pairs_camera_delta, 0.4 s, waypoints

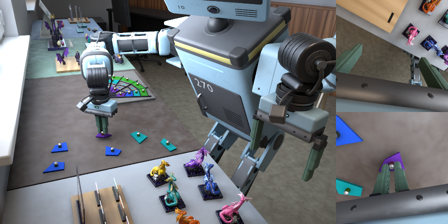R -243 67 1057, -2 89 46, -95 -16 27, 11. L 225 92 569, -3 89 46, -60 -38 70, 110. Base. Camera 1388, 3 -89 -46

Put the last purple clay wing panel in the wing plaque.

R: position x=+2 y=-50 z=+8 rotation rx=-0.3 ry=+8.3 rz=+4.4 grip=-3 | L: position x=+0 y=+0 z=+0 | base forward=+0 left=+0 turn_left=+0.0
